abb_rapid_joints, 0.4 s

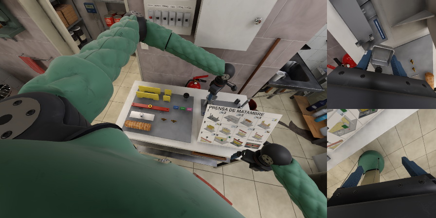R joints -5 55 -26 138 44 -98 52, 411 -305 161, 0 0 -100, 0 -100 0, 110. L joints 85 24 -109 100 81 -70 -32, 723 -20 220, 1 0 -100, -94 34 -1, 54. Torso joints 928. Base. Head 29 57. Camera 124 30 853, 47 26 -84, 48 -88 -1
T_ROB_R: MoveAbsJ [-5.3,55.2,-25.8,138.3,44.3,-97.5,51.7], vmax, fine, tool0;
T_ROB_R: g_MoveTo 110.0;
T_ROB_L: MoveAbsJ [85.4,24.3,-108.6,99.8,81.2,-70.2,-32.2], vmax, fine, tool0;
T_ROB_L: g_MoveTo 53.8;
Set_torso [927.9];
Set_base [0.0,0.0,0.0];
Set_head [28.6,57.3];

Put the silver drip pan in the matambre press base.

T_ROB_R: MoveAbsJ [-5.3,55.1,-25.9,138.2,44.2,-97.5,51.7], vmax, fine, tool0;
T_ROB_L: MoveAbsJ [83.4,18.3,-108.7,92.6,81.6,-69.1,-51.6], vmax, fine, tool0;
T_ROB_L: g_MoveTo 44.1;
Set_torso [928.9];
Set_base [0.0,-0.1,0.0];
